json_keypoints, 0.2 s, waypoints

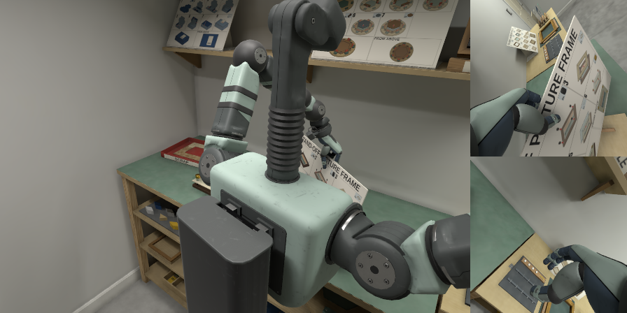R 477 -322 1225, 1 0 -100, 100 9 1, 41, tips 12 13 105, 20 66 105, 5 66 105, -8 34 55. L 471 143 1148, -10 17 -98, -60 77 20, 0, tips 17 -36 103, 20 -48 105, 4 -42 101, -9 -36 45. Base. Camera -354 -323 1617, 59 68 -43, 75 -66 -1
{"right": {"points": [476.2, -321.8, 1345.2, 446.7, -324.5, 1225.0, 507.6, -318.7, 1225.4], "thumb": [12.3, 12.6, 104.7], "index": [19.9, 66.3, 105.3], "middle": [5.1, 66.4, 105.2], "ring": [-8.2, 33.9, 55.5]}, "left": {"points": [482.8, 122.7, 1265.5, 464.8, 151.1, 1149.9, 476.9, 135.7, 1145.9], "thumb": [16.9, -36.5, 103.3], "index": [19.7, -48.2, 104.5], "middle": [3.7, -41.8, 101.3], "ring": [-8.9, -36.3, 44.9]}, "base": [0.0, 0.0, 0.000]}

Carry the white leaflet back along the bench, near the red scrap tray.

{"right": {"points": [480.4, -318.7, 1344.8, 450.4, -321.7, 1224.7, 511.4, -315.9, 1224.9], "thumb": [12.4, 12.4, 104.7], "index": [19.8, 66.3, 105.3], "middle": [5.0, 66.2, 105.2], "ring": [-8.2, 33.8, 55.6]}, "left": {"points": [483.7, 129.2, 1248.2, 462.3, 157.8, 1133.2, 474.4, 142.4, 1128.9], "thumb": [15.9, -59.1, 91.7], "index": [17.7, -37.0, 100.0], "middle": [4.3, -35.3, 97.8], "ring": [-8.8, -36.2, 46.9]}, "base": [0.0, 0.1, 0.001]}
